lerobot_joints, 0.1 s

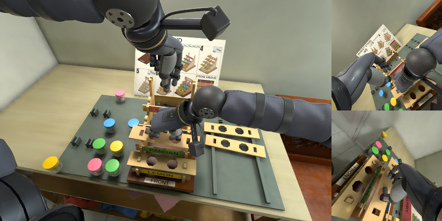R joints 88 11 -93 104 83 -49 -12, 402 148 934, 19 4 -98, -22 98 0, 18, tips 17 24 107, 17 68 107, 6 45 63, -10 42 56, -22 42 51. L joints 138 47 -104 130 -88 81 -99, 418 142 1139, 0 1 -100, -100 0 0, 13, tips 14 -33 124, 24 -61 125, 6 -61 125, -10 -40 66, -22 -39 59. Torso joints 660. Base. Head 22 46. Camera 125 31 1372, 64 26 -72, 38 -93 0
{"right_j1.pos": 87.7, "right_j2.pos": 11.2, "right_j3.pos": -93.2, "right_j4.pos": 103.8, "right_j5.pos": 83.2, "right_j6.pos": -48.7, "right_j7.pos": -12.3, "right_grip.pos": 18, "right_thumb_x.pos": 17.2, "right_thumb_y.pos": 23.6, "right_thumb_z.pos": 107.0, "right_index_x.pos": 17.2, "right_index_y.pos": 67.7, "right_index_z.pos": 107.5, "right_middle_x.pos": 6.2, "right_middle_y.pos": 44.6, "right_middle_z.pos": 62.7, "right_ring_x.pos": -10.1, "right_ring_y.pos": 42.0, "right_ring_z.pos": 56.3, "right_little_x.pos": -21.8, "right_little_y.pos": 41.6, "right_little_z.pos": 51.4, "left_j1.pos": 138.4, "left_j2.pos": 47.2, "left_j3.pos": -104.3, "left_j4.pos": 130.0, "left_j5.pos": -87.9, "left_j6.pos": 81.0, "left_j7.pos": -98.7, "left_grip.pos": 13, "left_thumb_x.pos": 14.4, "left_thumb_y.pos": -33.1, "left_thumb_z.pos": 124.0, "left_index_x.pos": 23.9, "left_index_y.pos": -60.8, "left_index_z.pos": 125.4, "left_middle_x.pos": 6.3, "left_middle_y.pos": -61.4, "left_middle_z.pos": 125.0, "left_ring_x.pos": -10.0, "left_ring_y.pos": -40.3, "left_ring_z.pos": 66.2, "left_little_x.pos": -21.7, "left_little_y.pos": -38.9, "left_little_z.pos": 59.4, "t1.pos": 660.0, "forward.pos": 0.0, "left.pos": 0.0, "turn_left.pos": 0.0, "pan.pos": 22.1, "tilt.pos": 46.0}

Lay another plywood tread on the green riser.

{"right_j1.pos": 85.6, "right_j2.pos": 11.1, "right_j3.pos": -93.8, "right_j4.pos": 103.2, "right_j5.pos": 81.0, "right_j6.pos": -47.9, "right_j7.pos": -12.6, "right_grip.pos": 3, "right_thumb_x.pos": 17.3, "right_thumb_y.pos": 29.4, "right_thumb_z.pos": 104.1, "right_index_x.pos": 18.3, "right_index_y.pos": 58.8, "right_index_z.pos": 104.1, "right_middle_x.pos": 6.2, "right_middle_y.pos": 44.6, "right_middle_z.pos": 62.7, "right_ring_x.pos": -10.6, "right_ring_y.pos": 41.5, "right_ring_z.pos": 56.8, "right_little_x.pos": -21.3, "right_little_y.pos": 41.2, "right_little_z.pos": 51.7, "left_j1.pos": 138.1, "left_j2.pos": 47.3, "left_j3.pos": -104.5, "left_j4.pos": 130.4, "left_j5.pos": -88.4, "left_j6.pos": 80.7, "left_j7.pos": -98.2, "left_grip.pos": 14, "left_thumb_x.pos": 14.6, "left_thumb_y.pos": -33.6, "left_thumb_z.pos": 124.0, "left_index_x.pos": 23.9, "left_index_y.pos": -60.7, "left_index_z.pos": 125.4, "left_middle_x.pos": 6.3, "left_middle_y.pos": -61.1, "left_middle_z.pos": 125.8, "left_ring_x.pos": -10.1, "left_ring_y.pos": -40.4, "left_ring_z.pos": 65.7, "left_little_x.pos": -21.4, "left_little_y.pos": -38.8, "left_little_z.pos": 59.4, "t1.pos": 664.0, "forward.pos": 0.0, "left.pos": 0.0, "turn_left.pos": 0.0, "pan.pos": 22.0, "tilt.pos": 46.0}
